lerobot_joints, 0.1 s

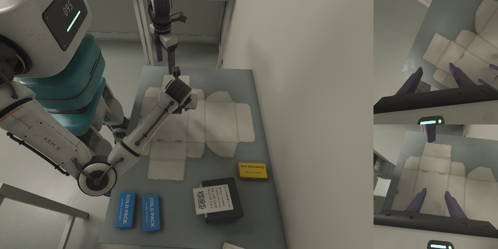R joints 42 27 -50 100 70 -86 -35, 424 -28 72, -7 47 -88, 100 0 -8, 61. L joints 62 45 -69 122 -105 102 -71, 361 174 120, -3 1 -100, 60 -80 -2, 88. Torso joints 406. Base. Camera 474 -518 703, -1 54 -84, 100 3 0
{"right_j1.pos": 41.9, "right_j2.pos": 27.2, "right_j3.pos": -50.2, "right_j4.pos": 100.0, "right_j5.pos": 69.9, "right_j6.pos": -86.1, "right_j7.pos": -34.9, "right_grip.pos": 48, "left_j1.pos": 62.2, "left_j2.pos": 45.0, "left_j3.pos": -68.8, "left_j4.pos": 122.2, "left_j5.pos": -104.6, "left_j6.pos": 101.7, "left_j7.pos": -70.9, "left_grip.pos": 69, "t1.pos": 406.2, "forward.pos": 0.0, "left.pos": 0.0, "turn_left.pos": 0.0}

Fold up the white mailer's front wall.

{"right_j1.pos": 41.7, "right_j2.pos": 26.9, "right_j3.pos": -50.7, "right_j4.pos": 99.4, "right_j5.pos": 69.3, "right_j6.pos": -85.8, "right_j7.pos": -35.1, "right_grip.pos": 16, "left_j1.pos": 62.0, "left_j2.pos": 39.2, "left_j3.pos": -73.6, "left_j4.pos": 124.9, "left_j5.pos": -105.6, "left_j6.pos": 100.7, "left_j7.pos": -43.7, "left_grip.pos": 38, "t1.pos": 405.2, "forward.pos": -0.2, "left.pos": 0.0, "turn_left.pos": 0.0}
